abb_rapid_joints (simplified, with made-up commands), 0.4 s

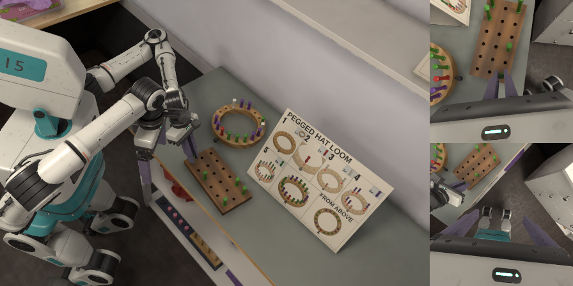R joints 149 10 -112 77 -32 98 -120, 372 -25 316, 0 0 -100, 0 -100 0, 128. L joints 106 58 -99 126 85 -75 47, 441 190 57, 31 -13 -94, -38 -92 0, 14. Torso joints 212. Base. Camera 590 -592 1178, -6 61 -79, 98 19 8
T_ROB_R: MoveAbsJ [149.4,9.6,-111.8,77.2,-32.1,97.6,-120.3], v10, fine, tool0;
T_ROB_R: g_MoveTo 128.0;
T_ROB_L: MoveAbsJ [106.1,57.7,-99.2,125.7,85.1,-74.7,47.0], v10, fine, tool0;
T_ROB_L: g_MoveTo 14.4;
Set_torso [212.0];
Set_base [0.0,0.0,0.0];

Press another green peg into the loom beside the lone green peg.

T_ROB_L: MoveAbsJ [108.7,57.4,-96.6,124.6,89.4,-77.8,45.8], v80, fine, tool0;
T_ROB_L: g_MoveTo 0.4;
Set_base [-0.1,0.0,0.0];
